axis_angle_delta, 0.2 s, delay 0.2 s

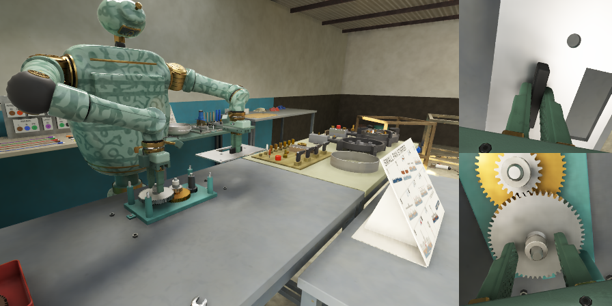R 363 -74 75, 0 0 -100, 100 -3 0, 42. L 399 282 143, 0 0 -100, -100 3 0, 11. Base. Camera 1049 -484 399, -64 72 -26, 74 67 1

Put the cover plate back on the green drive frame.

right position: 0.9 -1.1 3.9; rotation: 0.83 -0.54 -0.11 0.1; gripper: 3.0
left position: -0.1 -5.0 0.4; rotation: 0.09 1.00 0.00 0.1; gripper: 0.0
base: 0.0 0.0 0.0
